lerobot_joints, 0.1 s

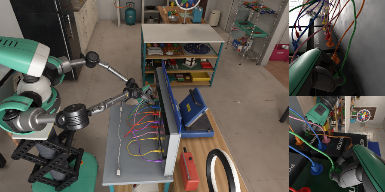R joints 109 16 -110 70 95 -21 -46, 688 64 1050, 76 0 -65, 1 100 1, 2, tips 17 36 124, 16 61 125, 6 45 62, -10 43 56, -22 42 51. L joints 93 42 -125 63 19 26 12, 680 233 848, 76 -5 -65, 1 100 -6, 3, tips 16 -34 124, 16 -59 126, 7 -45 63, -10 -43 56, -22 -42 51. Torso joints 263. Base. Camera 566 -890 1840, 5 78 -62, 100 -6 2
{"right_j1.pos": 109.2, "right_j2.pos": 15.5, "right_j3.pos": -110.5, "right_j4.pos": 69.8, "right_j5.pos": 94.6, "right_j6.pos": -20.5, "right_j7.pos": -46.4, "right_grip.pos": 2, "right_thumb_x.pos": 16.8, "right_thumb_y.pos": 35.9, "right_thumb_z.pos": 123.9, "right_index_x.pos": 16.0, "right_index_y.pos": 60.7, "right_index_z.pos": 125.4, "right_middle_x.pos": 6.3, "right_middle_y.pos": 45.0, "right_middle_z.pos": 62.4, "right_ring_x.pos": -9.9, "right_ring_y.pos": 43.1, "right_ring_z.pos": 55.8, "right_little_x.pos": -21.7, "right_little_y.pos": 41.6, "right_little_z.pos": 50.7, "left_j1.pos": 93.0, "left_j2.pos": 41.9, "left_j3.pos": -125.3, "left_j4.pos": 62.9, "left_j5.pos": 19.2, "left_j6.pos": 26.2, "left_j7.pos": 12.0, "left_grip.pos": 3, "left_thumb_x.pos": 15.6, "left_thumb_y.pos": -34.2, "left_thumb_z.pos": 124.4, "left_index_x.pos": 16.0, "left_index_y.pos": -59.1, "left_index_z.pos": 126.1, "left_middle_x.pos": 6.7, "left_middle_y.pos": -44.7, "left_middle_z.pos": 63.0, "left_ring_x.pos": -9.9, "left_ring_y.pos": -43.4, "left_ring_z.pos": 55.9, "left_little_x.pos": -21.9, "left_little_y.pos": -42.2, "left_little_z.pos": 51.0, "t1.pos": 263.1, "forward.pos": 0.0, "left.pos": 0.0, "turn_left.pos": 0.0}

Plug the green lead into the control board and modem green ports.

{"right_j1.pos": 106.3, "right_j2.pos": 14.4, "right_j3.pos": -107.9, "right_j4.pos": 65.1, "right_j5.pos": 97.8, "right_j6.pos": -21.7, "right_j7.pos": -53.0, "right_grip.pos": 0, "right_thumb_x.pos": 20.1, "right_thumb_y.pos": 71.3, "right_thumb_z.pos": 105.2, "right_index_x.pos": 22.7, "right_index_y.pos": 24.9, "right_index_z.pos": 106.2, "right_middle_x.pos": 6.3, "right_middle_y.pos": 44.8, "right_middle_z.pos": 63.1, "right_ring_x.pos": -10.3, "right_ring_y.pos": 42.6, "right_ring_z.pos": 55.8, "right_little_x.pos": -21.3, "right_little_y.pos": 41.3, "right_little_z.pos": 50.9, "left_j1.pos": 91.9, "left_j2.pos": 39.2, "left_j3.pos": -125.6, "left_j4.pos": 57.8, "left_j5.pos": 19.3, "left_j6.pos": 28.4, "left_j7.pos": 13.3, "left_grip.pos": 0, "left_thumb_x.pos": 20.2, "left_thumb_y.pos": -71.6, "left_thumb_z.pos": 105.5, "left_index_x.pos": 23.5, "left_index_y.pos": -21.2, "left_index_z.pos": 104.2, "left_middle_x.pos": 6.7, "left_middle_y.pos": -44.7, "left_middle_z.pos": 63.1, "left_ring_x.pos": -10.1, "left_ring_y.pos": -43.7, "left_ring_z.pos": 55.7, "left_little_x.pos": -21.6, "left_little_y.pos": -42.2, "left_little_z.pos": 51.1, "t1.pos": 263.0, "forward.pos": 0.0, "left.pos": 0.0, "turn_left.pos": 0.0}
